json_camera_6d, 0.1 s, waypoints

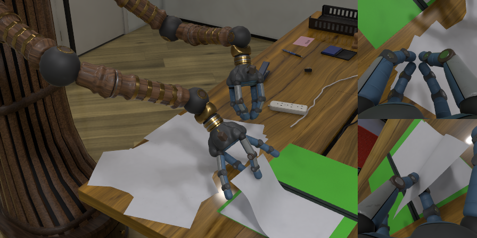R 224 165 1426, 61 78 -11, -45 47 76, 0, tips 0 -9 181, 127 0 172, 0 8 183, -127 0 172. L 251 -15 1708, 12 99 -7, -61 1 -80, 15, tips 0 17 179, 17 0 179, 0 -17 179, -18 -1 179. Base. Camera 998, -2 -85 -52
{"right": {"position": [0.224, 0.165, 1.426], "rotation": [-0.647, 0.414, -0.640, -0.453, 0.467, 0.760], "gripper": 0.000, "thumb": [0.000, -0.009, 0.181], "index": [0.127, 0.000, 0.172], "middle": [0.000, 0.008, 0.183], "ring": [-0.127, 0.000, 0.172]}, "left": {"position": [0.251, -0.015, 1.708], "rotation": [0.787, -0.136, -0.601, -0.606, 0.013, -0.796], "gripper": 0.015, "thumb": [0.000, 0.017, 0.179], "index": [0.017, 0.000, 0.179], "middle": [0.000, -0.017, 0.179], "ring": [-0.018, -0.001, 0.179]}, "base": [0.000, 0.000, 0.000]}

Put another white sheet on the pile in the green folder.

{"right": {"position": [0.222, 0.217, 1.462], "rotation": [-0.647, 0.410, -0.642, -0.521, 0.377, 0.766], "gripper": 0.001, "thumb": [0.000, 0.000, 0.177], "index": [0.126, 0.000, 0.171], "middle": [0.000, -0.004, 0.177], "ring": [-0.127, 0.000, 0.171]}, "left": {"position": [0.251, -0.015, 1.708], "rotation": [0.784, -0.139, -0.606, -0.609, 0.020, -0.793], "gripper": 0.016, "thumb": [0.000, 0.017, 0.179], "index": [0.018, 0.000, 0.179], "middle": [0.000, -0.017, 0.179], "ring": [-0.018, -0.001, 0.180]}, "base": [0.000, 0.000, 0.000]}
